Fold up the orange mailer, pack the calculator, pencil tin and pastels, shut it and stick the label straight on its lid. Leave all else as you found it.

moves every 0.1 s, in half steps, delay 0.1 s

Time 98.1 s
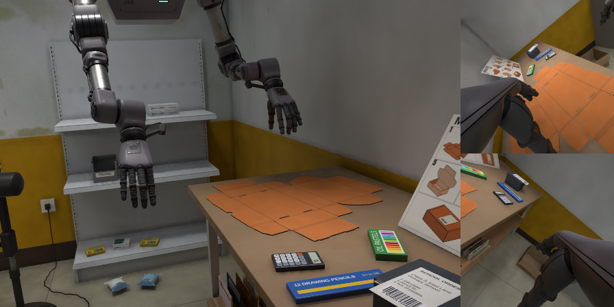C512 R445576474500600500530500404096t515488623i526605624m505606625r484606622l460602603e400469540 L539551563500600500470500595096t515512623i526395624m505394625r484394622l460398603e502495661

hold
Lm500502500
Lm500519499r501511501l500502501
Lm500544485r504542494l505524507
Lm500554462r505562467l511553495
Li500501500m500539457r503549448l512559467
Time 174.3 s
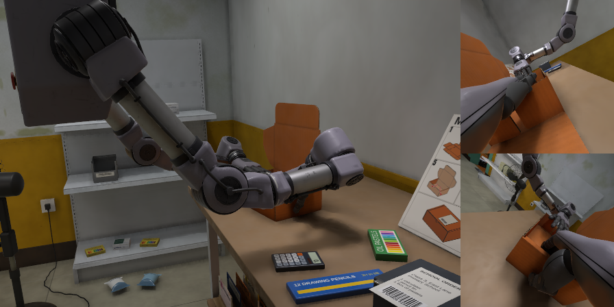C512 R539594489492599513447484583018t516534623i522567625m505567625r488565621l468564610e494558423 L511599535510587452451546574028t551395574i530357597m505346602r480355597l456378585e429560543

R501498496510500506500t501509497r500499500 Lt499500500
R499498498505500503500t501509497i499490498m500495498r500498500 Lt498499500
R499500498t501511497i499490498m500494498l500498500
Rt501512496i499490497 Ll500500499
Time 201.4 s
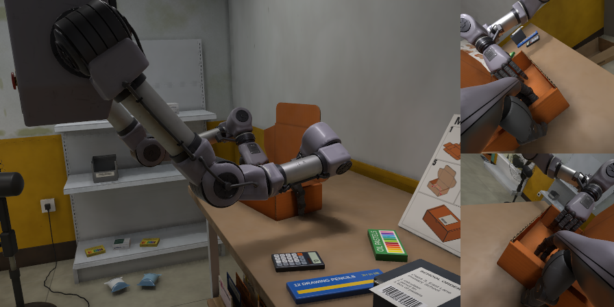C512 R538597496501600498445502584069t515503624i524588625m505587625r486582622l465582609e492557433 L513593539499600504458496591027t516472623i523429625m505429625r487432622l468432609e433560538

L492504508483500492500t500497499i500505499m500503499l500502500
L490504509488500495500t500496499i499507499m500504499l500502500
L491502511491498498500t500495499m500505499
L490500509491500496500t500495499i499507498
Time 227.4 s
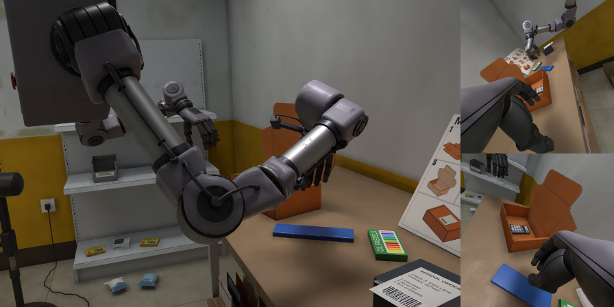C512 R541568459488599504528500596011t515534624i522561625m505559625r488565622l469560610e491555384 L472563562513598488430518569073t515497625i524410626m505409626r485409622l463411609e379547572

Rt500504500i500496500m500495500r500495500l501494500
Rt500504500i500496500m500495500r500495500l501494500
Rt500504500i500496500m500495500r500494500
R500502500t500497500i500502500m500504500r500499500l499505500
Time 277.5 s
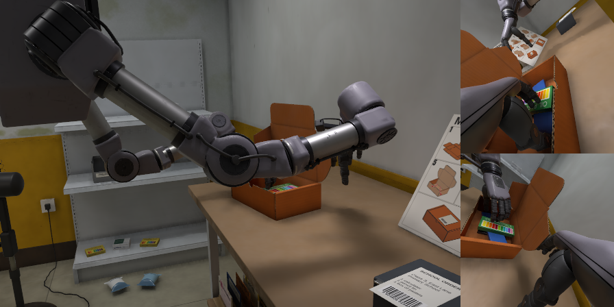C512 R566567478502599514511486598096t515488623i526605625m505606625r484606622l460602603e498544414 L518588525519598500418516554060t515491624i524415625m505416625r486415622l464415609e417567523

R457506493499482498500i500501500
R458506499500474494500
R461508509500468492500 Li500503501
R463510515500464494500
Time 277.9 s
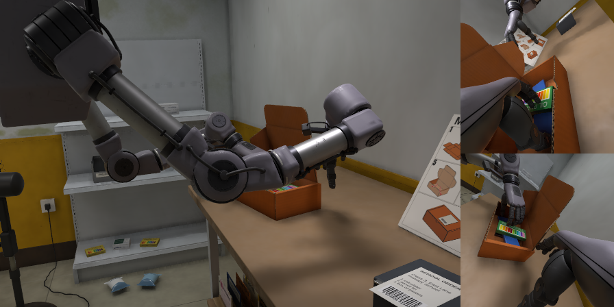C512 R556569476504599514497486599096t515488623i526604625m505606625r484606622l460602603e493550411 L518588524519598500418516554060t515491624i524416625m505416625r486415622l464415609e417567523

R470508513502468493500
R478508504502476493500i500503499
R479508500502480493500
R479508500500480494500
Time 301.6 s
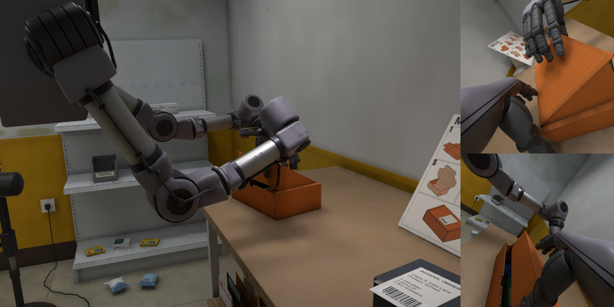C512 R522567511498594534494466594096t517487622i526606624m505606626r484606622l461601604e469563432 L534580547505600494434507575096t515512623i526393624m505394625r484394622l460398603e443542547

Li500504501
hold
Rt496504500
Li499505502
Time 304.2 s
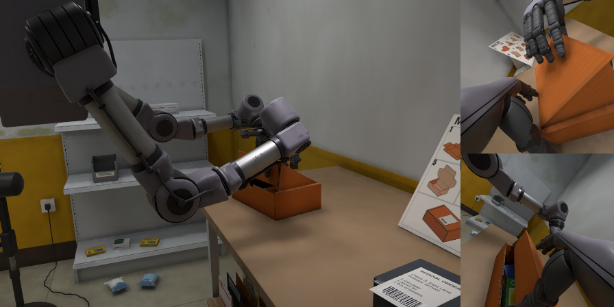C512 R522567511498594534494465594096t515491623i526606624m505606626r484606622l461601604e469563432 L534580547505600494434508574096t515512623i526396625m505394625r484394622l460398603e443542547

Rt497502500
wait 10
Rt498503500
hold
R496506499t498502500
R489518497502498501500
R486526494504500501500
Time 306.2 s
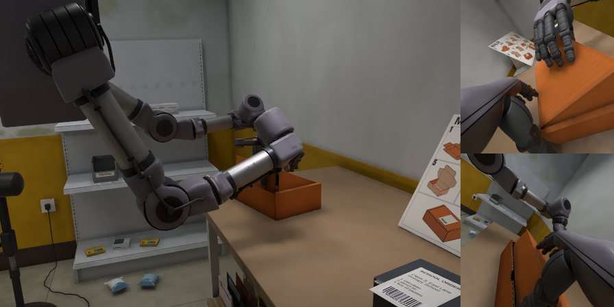C512 R519573509499594534499466594096t515491623i526608623m505606626r484606622l461601604e463567429 L534580547505600494434508575096t515512623i526396625m505394625r484394622l460398603e443542547

R495534483487516499500
R498538484490514501500t500498501i499495502
R499536488t501496501
R500532494i500495502
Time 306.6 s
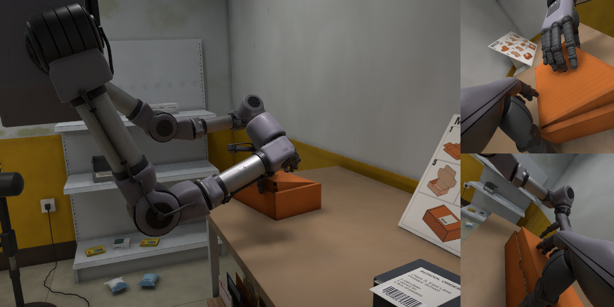C512 R519580506502596528508472596096t514489623i526606624m505606626r484606622l461601604e459569427 L534580547505600494434508575096t515512623i526396625m505394625r484394622l460398603e443543546

R499526498t501499500
R498522499
R498516499m500499500
R498510501i500499500
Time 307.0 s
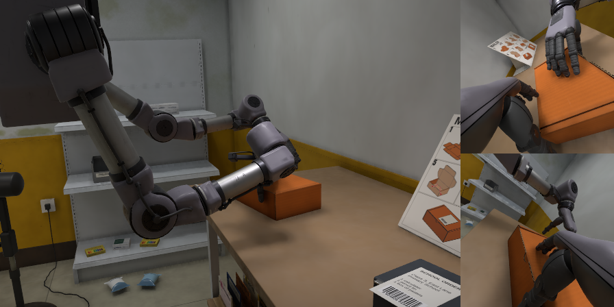C512 R519584505502596528508472596096t515488623i526604625m505607625r484606622l461601604e458569426 L534580547505600494434507575096t515512623i526397625m505394625r484394622l460398603e443543546

R498508501i500501500
Li499511502
hold
Rm500497501
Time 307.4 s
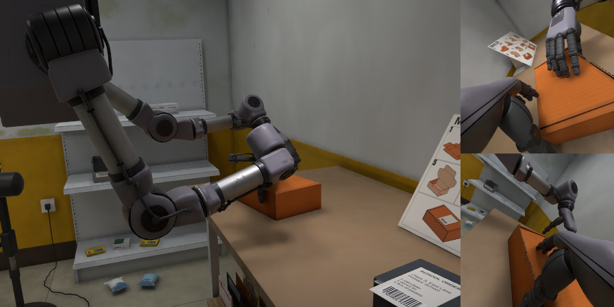C512 R519584505502596529507471596096t515488623i526605625m505608625r484606622l461601604e458569425 L534580546505600494434508575096t515512623i526397625m505394625r484394622l460398603e443542546

Li499511503
Li499512503
hold
Ri500501500m500496501
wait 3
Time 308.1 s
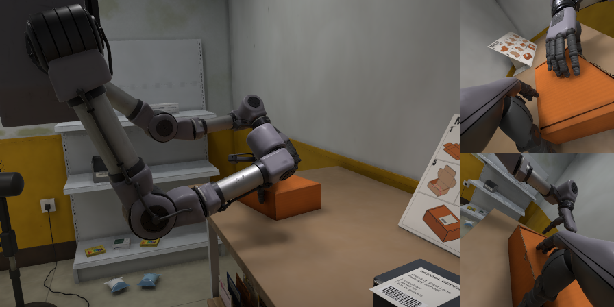C512 R519584506503596529507471595096t515488623i526604625m505607626r484606622l461601604e458569425 L534580546505600494434507575096t515512623i526397625m505394625r484394622l460398603e443543546

Rm500495502
hold
hold
hold
Rm500495501
hold
hold
hold
hold
Rm500494502
hold
hold
R498508501496502501500m500494501
hold
hold
hold
Rm500494501
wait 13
Rm500493502
hold
hold
Rm500493501
hold
hold
hold
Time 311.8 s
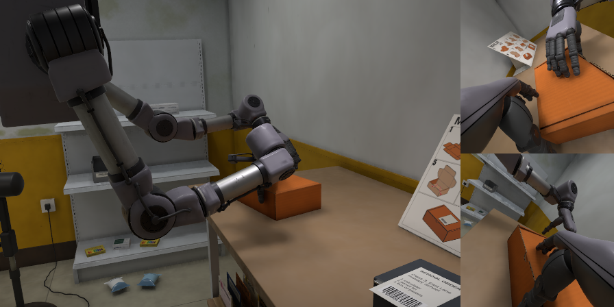C512 R519584506503596529507471595096t515488623i526604625m505606625r484606622l461601604e457569425 L534580547505600494434507575096t515512623i526397625m505394625r484394622l460398603e443542546

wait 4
R493462496 L487470514
R491422490t500501501i500498501m500494501r500498500l500498501 L474432524
R504410478502504499500t500505501i499495500m500498499r500495500l501496502 L449426527502500499500i500499500
R522430459506508498500t500508501i499491500m500497499r501492500l501494503 L421452522498500499500i501489498
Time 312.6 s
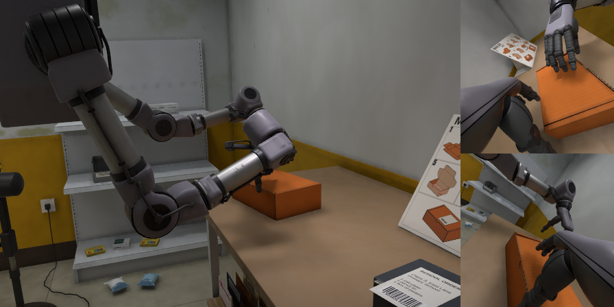C512 R519572504503596529509471595096t515490624i525601626m505600626r484604622l461598606e461568425 L529570551505600496434506575096t515512623i525407628m505394625r484394622l460398603e441544549

R540462435512512497500t500510501i499491500m500494500r501490500l502493503 L397476517496498499500i501488497
R551490423513514496500t500511500i499491500m500491500r501490500l502492503 L390490516495498497500
R553500429513512496500t500508500i499490500m500489500r501490500l502491502 L389492519495500497500
R544500444511510495500i499490500m500489500r501490500l502493501 L387492519495500497500
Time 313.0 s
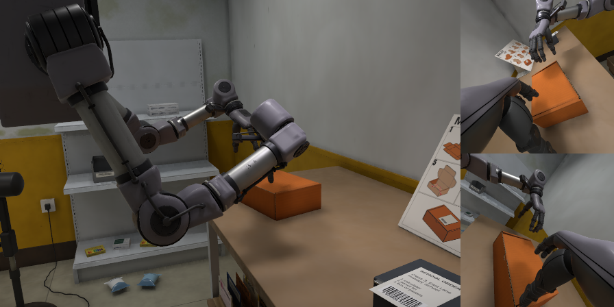C512 R527566491508593535516464592074t515502626i524590625m505592625r485592622l463589609e466567412 L510566554507600494433510574096t515512623i526396625m505394625r484394622l460398603e427552554

R531502464507508496500t500502499i500495500m500489500r501489500l501496500 L387492519496500499500i500499500
R518502476506506498500t500505500i500495500m500495500r500495500l501496500 L389492519494500500500
R509502487t500509500i500496500m500496500r500496500 L389492519493498498500
Rt500501500i500499500m500499500r500498500 L393492518495498497500
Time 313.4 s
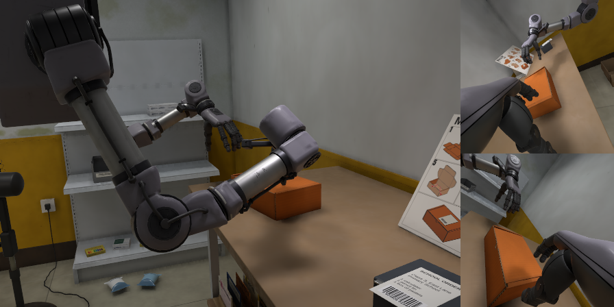C512 R533566484511591540519458589057t515509625i524581625m505581625r486582622l465581610e468565400 L484564558510599490433514573096t515512623i526396625m505394625r484394622l460398603e398555565

R501502502t500507500i500495500m500496500 L408494513496500499500
Rt500501500i500499500m500499500 L428494510496500499500
Rt500504500 L452496507
Rm500501500 L466498505498500499500
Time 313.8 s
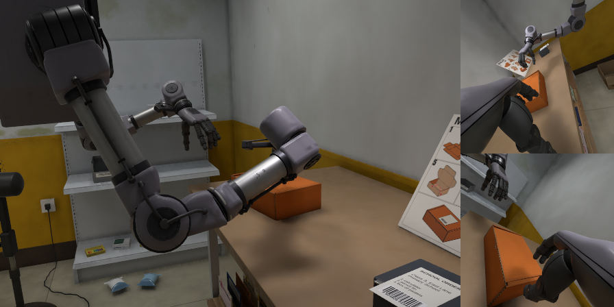C512 R533566484511591540519458589051t515512625i523579625m505579625r486580622l465580610e468565400 L468563560512599488433517572096t515512623i526396625m505394625r484394622l460398603e377549574

L482500503
L494500502
hold
hold
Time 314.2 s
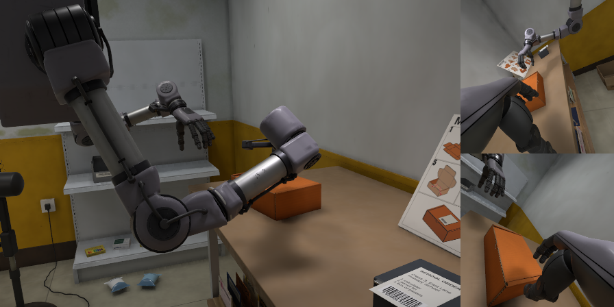C512 R533566484512591540519458589050t515514625i523579625m505579625r486580622l465580610e468565400 L466562560512598487433518572096t515512623i526396625m505394625r484394622l460398603e374547575

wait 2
B500500497
B498502487
B494504471
B491507454
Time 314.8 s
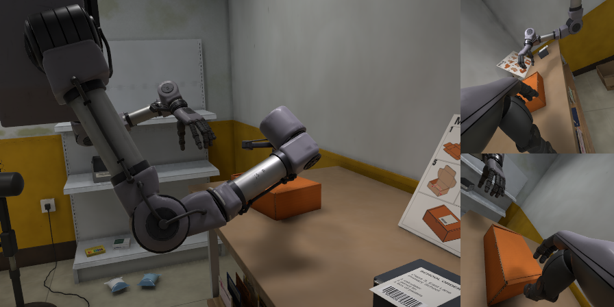C512 R534566481513591540521458588050t515514625i523579625m505579625r486580622l465580610e465565397 L468562559512598487435518574096t515512623i526396625m505394625r484394622l460398603e377547576

B489509441
B488510433
B488510430
B488511430
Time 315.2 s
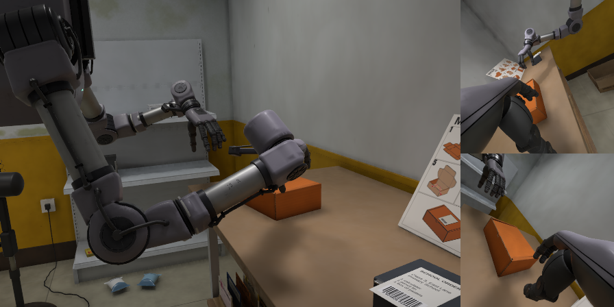C512 R529566459519591537536458583050t515514625i523579625m505579625r486580622l465580610e446565388 L478563547509598485448517584096t515512623i526396625m505394625r484394622l460398603e394547580

B488510434
B490508445
R500500500 B492506458
B495504473
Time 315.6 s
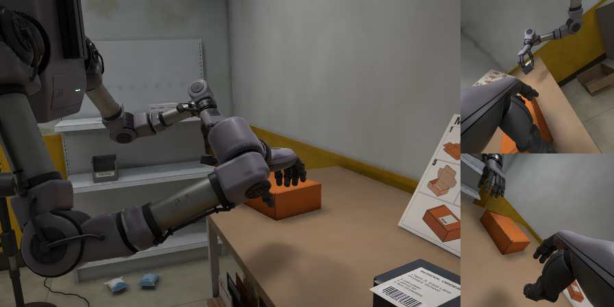C512 R521567437526591533551458575050t515514625i523579625m505579625r486580622l465580610e428565383 L487563533506599484465517592096t515512623i526396625m505394625r484394622l460398603e409547581

B498502490
hold
hold
hold
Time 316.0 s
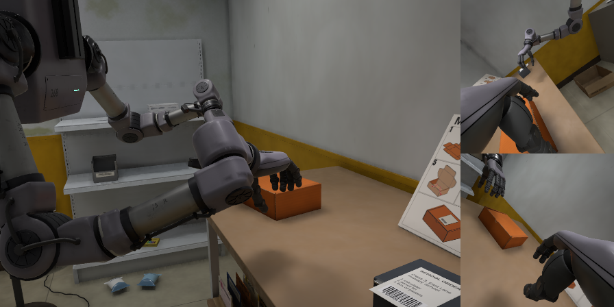C512 R520566434527591532553458574050t515514625i523579625m505579625r486580622l465580610e426565383 L489562531506598484467517593096t515512623i526396625m505394625r484394622l460398603e410547581

hold
hold
hold
hold
R510500456505506495500
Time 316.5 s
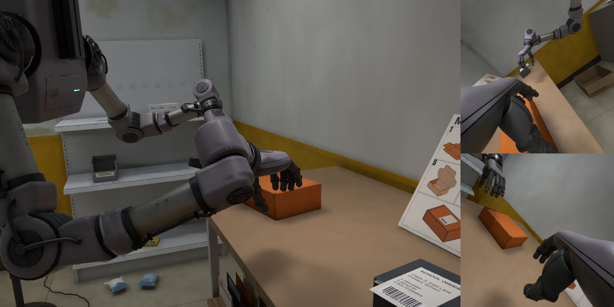C512 R520566434527591532553458574050t515514625i523579625m505579625r486580622l465580610e426565383 L488563531506598484467517593096t515512623i526396625m505394625r484394622l460398603e410547581

R521500411509514489500
R526502385513518488500
R526502387513518488500
R525502391513518486500
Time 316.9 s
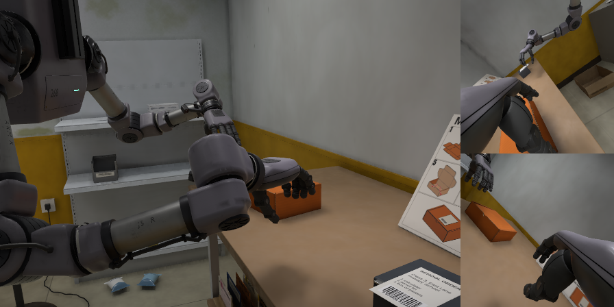C512 R525566413537586536557448564050t515514625i523579625m505579625r486580622l465580610e421560367 L488563530506598483467518593096t515512623i526396625m505394625r484394622l460398603e410547581

R526502393513518486500
R527504389513518486500
R527504389511518487500
R526502393511518487500
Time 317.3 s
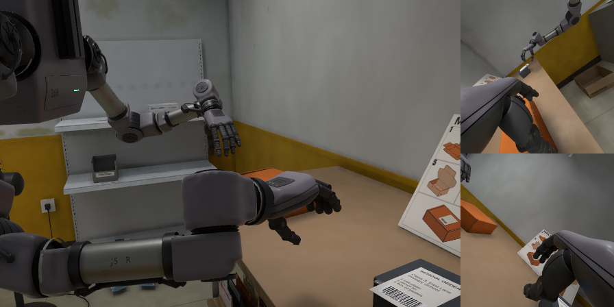C512 R531566391549578538558437552050t515514625i523579625m505579625r486580622l465580610e417555358 L488563531506598483467518593096t515512623i526396625m505394625r484394622l460398603e410547581

R526502393513518486500
R527504391513518486500
R526502393511518487500
R523500411509516489500
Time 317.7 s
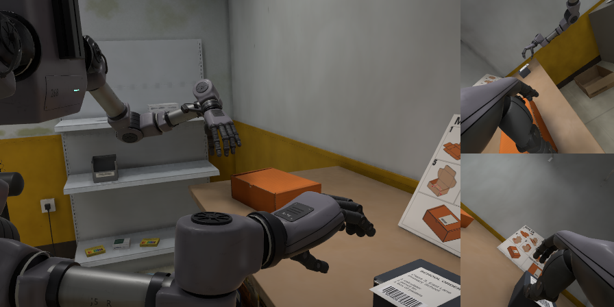C512 R537566368561569539557428539050t515514625i523579625m505579625r486580622l465580610e418552355 L488563531506598484467518593096t515512623i526396625m505394625r484394622l460398603e410547581

R518502431508514492500
R513502451505510495500
R508502469503506495500
R504500484
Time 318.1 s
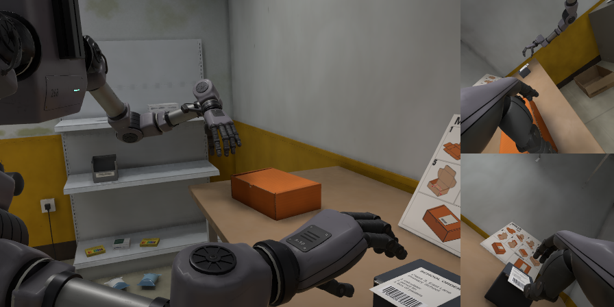C512 R540566357567564537556423531050t515514625i523579625m505579625r486580622l465580610e421551355 L488563531506598484467517593096t515512623i526396625m505394625r484394622l460398603e410547581

hold
hold
hold
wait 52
R512522505
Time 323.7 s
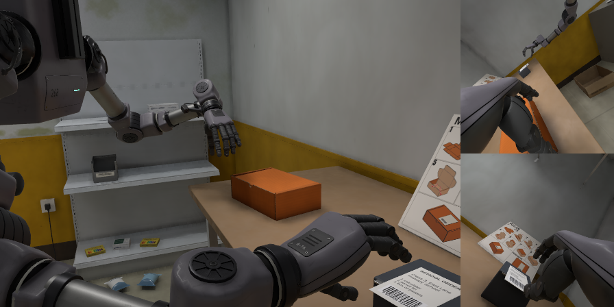C512 R540566356567564537556423531050t515514625i523579625m505579625r486580622l465580610e422551355 L488563531506598484467517593096t515512623i526396625m505394625r484394622l460398603e410547581

R522542511
R529552515
R529548513
R527538513
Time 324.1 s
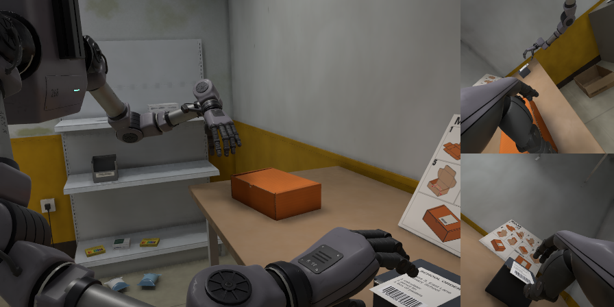C512 R545574359567564537556423531050t515514625i523579625m505579625r486580622l465580610e430553362 L488563531506598484467517593096t515512623i526396625m505394625r484394622l460398603e410547581

R527526515
R527516515
R527510513
R522506511
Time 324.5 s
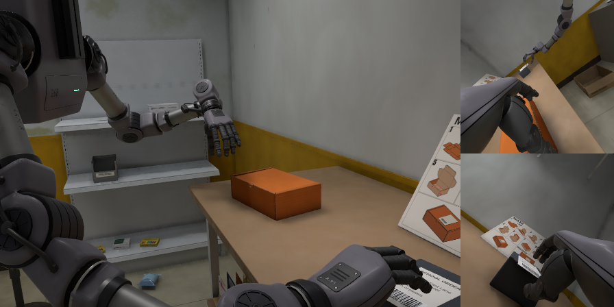C512 R549579361567564537556423531050t515514625i523579625m505579625r486580622l465580610e436553366 L488563531506598484467517593096t515512623i526396625m505394625r484394622l460398603e410547581

R515504508
R507502504
hold
hold
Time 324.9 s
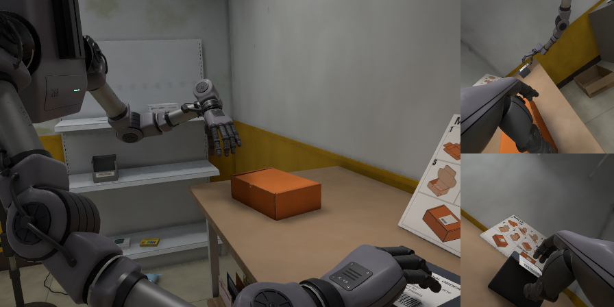C512 R553580363567564537556423531050t515514625i523579625m505579625r486580622l465580610e440552368 L489563531506598484467517593096t515512623i526396625m505394625r484394622l460398603e410547581

Rt500504500i500497500m500496500r500496500l500498500
Rt500505500i500495500m500495500r500495500l501496500
Rt500505500i500495500m500495500r500495500
Rt500505500i500495500m500495500r500495500l501497500
Rt500505500i500495500m500495500r500495500l501496500
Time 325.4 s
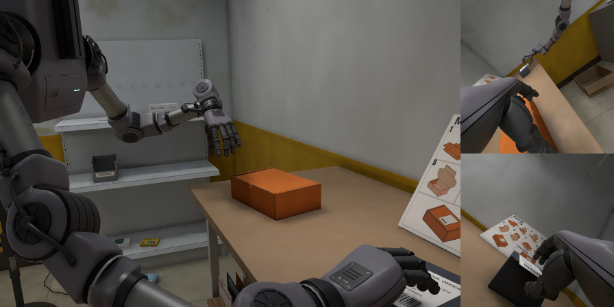C512 R553580363567564537556423531040t515519625i523574625m505574625r487575622l466577610e440552368 L488563531506598484467517593096t515512623i526396625m505394625r484394622l460398603e410547581

Rt500505500i500495500m500495500r500495500
Rt500505500i500495500m500495500r500495500l501496500
Rt500505500i500495500m500495500r500495500l501496500
Rt500505500i500495500m500495500r500495500l501496500
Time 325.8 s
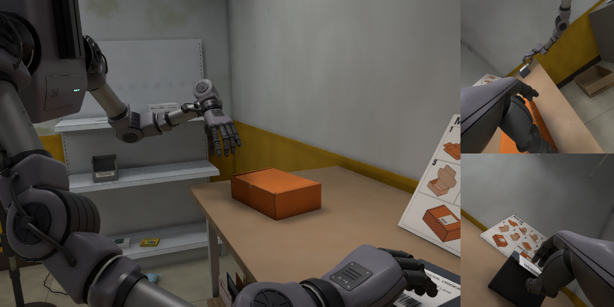C512 R553580363567564537556423531027t515525625i522568625m505567625r487568622l467572610e440552368 L488563531506598484467517593096t515512623i526396625m505394625r484394622l460398603e410547581

Rt500506500i500495500m500495500r500495500l501496500
Rt500505500i499495500m500494500r500495500l501495500
Rt500505500i499495500m500494500r500495500l501495500
Rt500506500i499494500m500494500r500495500l501494500
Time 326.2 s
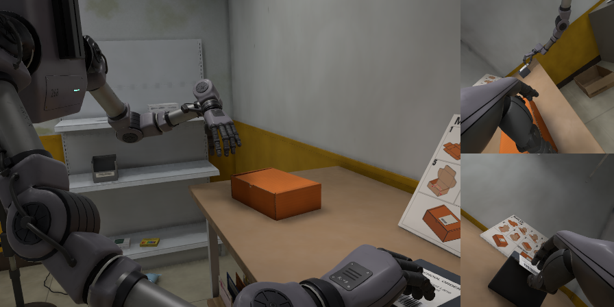C512 R553580363567564537556423531014t515531625i522561626m505560626r488562622l468566610e440552368 L488563531506598484467517593096t515512623i526396625m505394625r484394622l460398603e410547581

Rt500506500i499494500m500494500r500495500l501494500
Rt500506500i499494500m500494500r500495500l501494500
Rt500506500i499494500m500495500r500494500l501494500
Rt500506499i500496499m500498499r501494500l501493500
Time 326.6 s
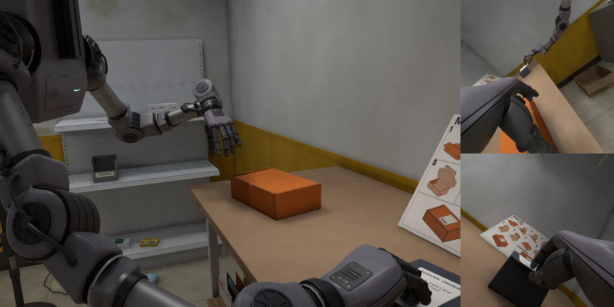C512 R553580363567564537556423531004t515536625i521555626m505555626r488556622l469560610e440552368 L488563531506598484467517593096t515512623i526396625m505394625r484394622l460398603e410547581

Rt501511496i500495497m500496497r501493500l502492499
Rt502519492i499492496m500494496
Rt503523490i499488495m500492496r500495498l501496500
Rr500494497
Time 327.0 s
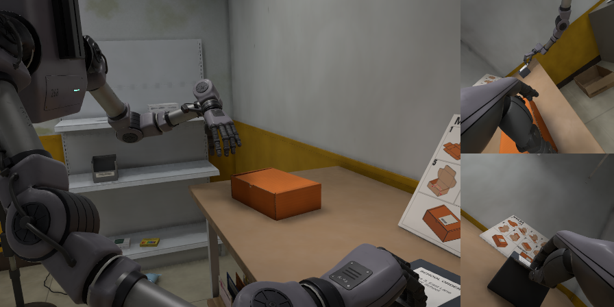C512 R553580363568564537555423531000t515540624i521553625m505554626r489551623l471550609e439552368 L489563531506598484467517593096t515512623i526396625m505394625r484394622l460398603e410547581

Rt502519492
R500504500
R500500500
R502494501
